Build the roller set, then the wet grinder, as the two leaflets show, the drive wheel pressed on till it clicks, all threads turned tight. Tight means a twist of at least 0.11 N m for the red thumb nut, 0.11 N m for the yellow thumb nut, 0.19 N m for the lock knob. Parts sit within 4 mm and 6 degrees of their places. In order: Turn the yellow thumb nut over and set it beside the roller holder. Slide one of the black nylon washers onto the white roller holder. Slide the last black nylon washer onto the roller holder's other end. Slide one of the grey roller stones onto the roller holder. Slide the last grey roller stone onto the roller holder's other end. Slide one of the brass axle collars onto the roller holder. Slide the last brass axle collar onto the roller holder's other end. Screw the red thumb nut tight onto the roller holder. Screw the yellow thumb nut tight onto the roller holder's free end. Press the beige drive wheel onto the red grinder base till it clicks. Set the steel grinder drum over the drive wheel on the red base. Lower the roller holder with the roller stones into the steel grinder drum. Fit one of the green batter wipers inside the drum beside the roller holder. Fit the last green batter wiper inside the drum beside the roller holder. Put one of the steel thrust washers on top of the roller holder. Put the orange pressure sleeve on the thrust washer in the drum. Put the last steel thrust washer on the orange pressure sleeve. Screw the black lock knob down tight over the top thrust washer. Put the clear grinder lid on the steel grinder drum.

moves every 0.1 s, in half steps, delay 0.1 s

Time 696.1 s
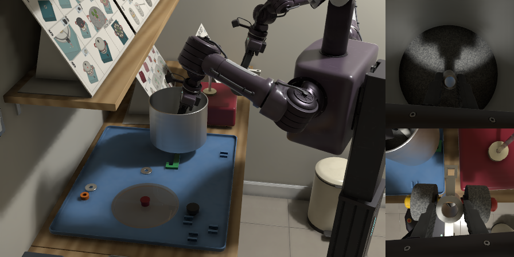C531 R546684652470595495508507599041e638616682 L489720621467594501502500600021e506626552

L564452486e533450509
L551450490e527462504
L535440493e524462497
L519430494e532452493
L508414496e534448487
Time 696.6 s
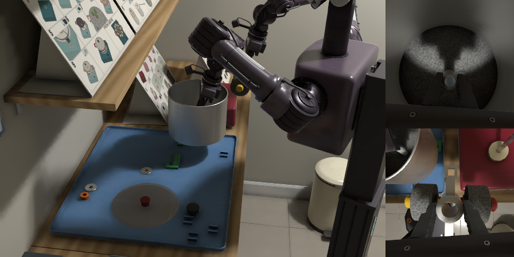C531 R546684652470595495508507599041e638616682 L504710618467595500503501600021e513614552

L502404497e540446482
L501398498e546444481
L502398497e543450481
L510400493e548450480
L518404486e551454477
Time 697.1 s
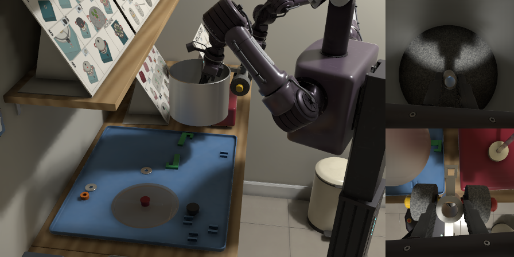C531 R546684652470595495508507599041e638616682 L505689618468595500503501600021e523600546

L536412474e542462471
L552422465e544462462
L560434457e548462460
L559446459e540472465
L545460468e525484476
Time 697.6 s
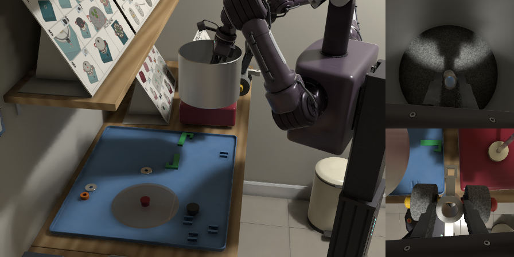C531 R546684652470595495508507599041e638616682 L515670612467594501503500600021e535589536

L528472481e514492488
L511482491e508496496
Le506498502
L502486497
hold
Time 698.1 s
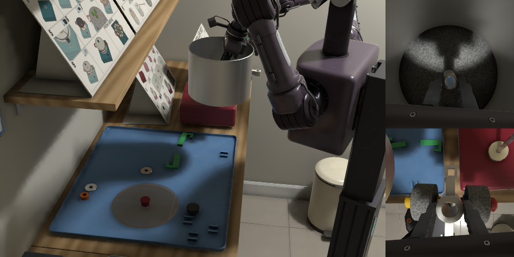C531 R546684652470595495508507599041e637616682 L522666608467594501503500600021e538587532

hold
hold
R505490493 L505484493500500503500
R505490493 L504484491
hold
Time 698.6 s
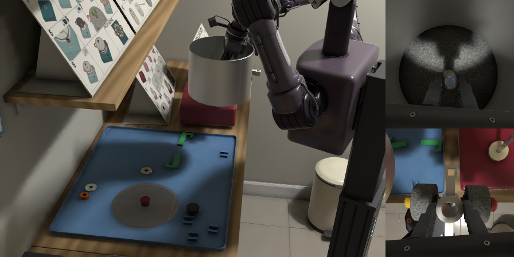C531 R546684652470595495508507599041e638616682 L522666608467594501503500600021e538586532

hold
hold
hold
B502496500
B506487500
